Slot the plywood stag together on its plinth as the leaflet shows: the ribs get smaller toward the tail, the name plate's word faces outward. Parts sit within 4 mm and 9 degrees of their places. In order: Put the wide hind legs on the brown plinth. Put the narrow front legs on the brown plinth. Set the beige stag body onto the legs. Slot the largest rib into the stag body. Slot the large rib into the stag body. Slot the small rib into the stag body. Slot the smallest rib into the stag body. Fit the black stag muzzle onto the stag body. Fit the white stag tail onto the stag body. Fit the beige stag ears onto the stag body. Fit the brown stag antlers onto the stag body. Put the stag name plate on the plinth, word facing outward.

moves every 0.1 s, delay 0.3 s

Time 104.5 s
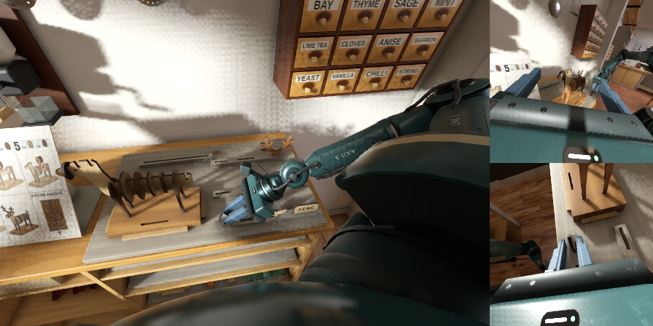C544 R487625328425565488484500599020e590548331 L379569299568490572573500431110e393594208 E460544

hold
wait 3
R500498500
R500495500
R500491500
R500489500500501500500
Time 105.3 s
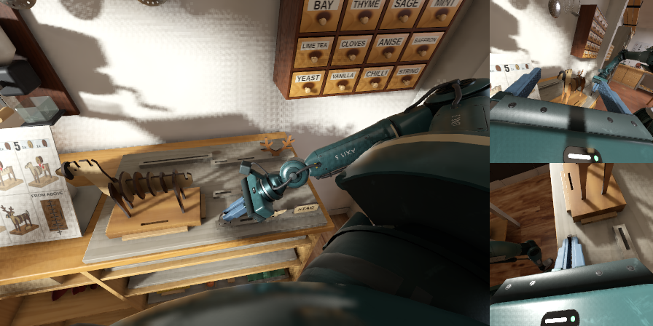C544 R487625329425565488484500599005e591548331 L379569299568489572573500431110e393594208 E460544

R499490503500505500500
R498493505500510500500
R497494506500512500500
R496493508500514500500
R495493511500515500500
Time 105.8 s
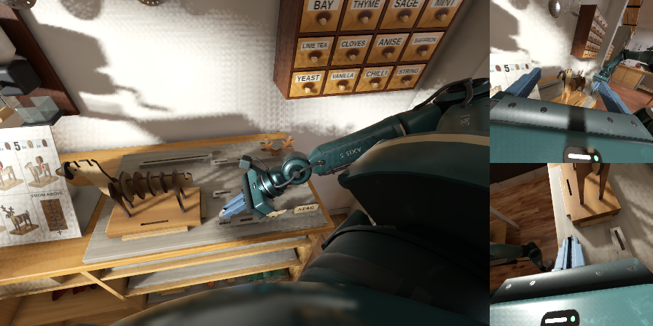C544 R486621329424565492489500599005e593547329 L379569299568489572573500431110e393594208 E460544

R493490514500517500500
R492488517500518500500
R490485519500519501500
R488483520500519501500
R487481520500519500500
